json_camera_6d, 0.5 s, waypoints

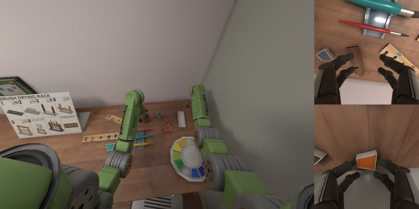R 346 63 854, 35 60 72, -7 -75 66, 42, tips 18 -29 146, 18 29 146, -18 25 145, -18 -24 145. L -127 88 751, -6 49 87, -96 21 -18, 60, tips 18 38 146, 18 -39 146, -18 -38 146, -18 37 146. Base. Camera 709, 0 -66 -75
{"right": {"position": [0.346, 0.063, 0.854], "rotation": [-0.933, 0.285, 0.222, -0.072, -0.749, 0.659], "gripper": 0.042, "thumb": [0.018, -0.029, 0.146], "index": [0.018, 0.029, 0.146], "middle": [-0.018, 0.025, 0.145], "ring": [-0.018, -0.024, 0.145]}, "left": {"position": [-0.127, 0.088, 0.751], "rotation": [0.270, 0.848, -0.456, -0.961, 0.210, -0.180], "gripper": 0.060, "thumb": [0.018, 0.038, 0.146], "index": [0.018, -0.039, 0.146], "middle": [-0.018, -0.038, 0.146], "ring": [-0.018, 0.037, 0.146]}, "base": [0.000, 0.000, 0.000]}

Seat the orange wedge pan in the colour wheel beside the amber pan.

{"right": {"position": [0.333, 0.045, 0.798], "rotation": [-0.933, 0.283, 0.223, -0.068, -0.747, 0.662], "gripper": 0.026, "thumb": [0.018, -0.023, 0.146], "index": [0.018, 0.020, 0.145], "middle": [-0.018, 0.022, 0.145], "ring": [-0.018, -0.021, 0.145]}, "left": {"position": [-0.183, 0.088, 0.754], "rotation": [0.564, 0.702, -0.435, -0.822, 0.425, -0.379], "gripper": 0.061, "thumb": [0.018, 0.038, 0.146], "index": [0.018, -0.039, 0.146], "middle": [-0.018, -0.038, 0.146], "ring": [-0.018, 0.037, 0.146]}, "base": [0.000, 0.000, 0.000]}
